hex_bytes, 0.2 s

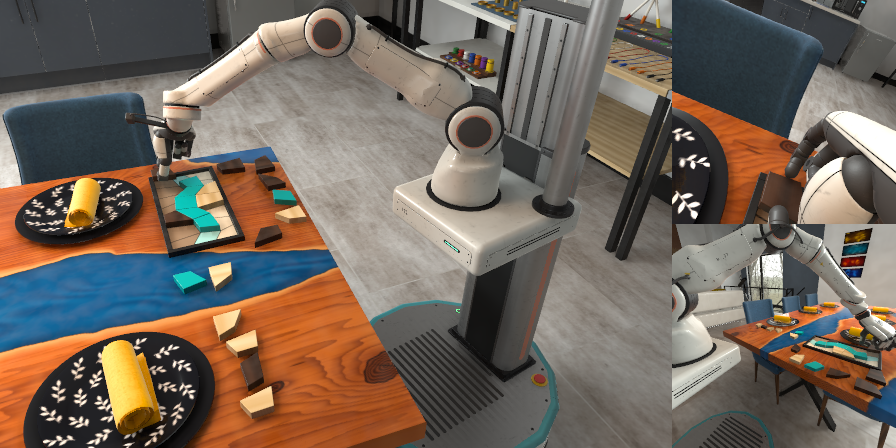R -482 758 1331, -25 97 -7, -28 0 96, 24, tips 24 36 155, 24 98 157, 9 64 89, -15 60 80, -31 59 73. Base. Camera 798, 0 57 82, 100 0 0

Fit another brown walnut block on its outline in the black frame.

7ED802807800800800EFC800800800800800800800800800800800800800800800800800800
